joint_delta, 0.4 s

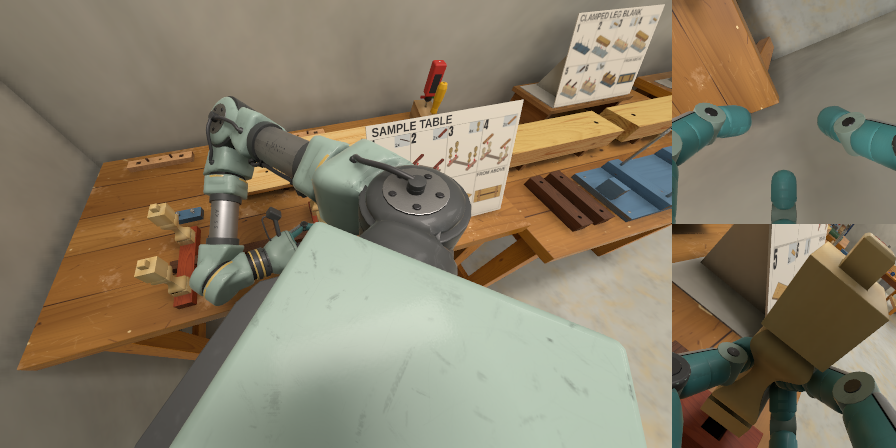R joints 84 23 -128 128 -115 144 84, 178 -297 111, -55 -81 -20, -83 55 7, 14, tips 0 -23 146, -3 4 143, -14 7 143. L joints 137 25 -120 77 -86 115 144, 510 175 398, 0 0 -100, -76 65 0, 48, tips 0 32 146, 28 -16 147, -28 -16 146. Torso joints 332. Base. Head -65 56. Camera 56 -64 555, 24 -50 -83, -90 -43 0

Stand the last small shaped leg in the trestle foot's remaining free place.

R498513516506492489520486t500511495i493490494m506497497 L500500500500500500500501t500501500i500500501m500500500 B500500500 E501500
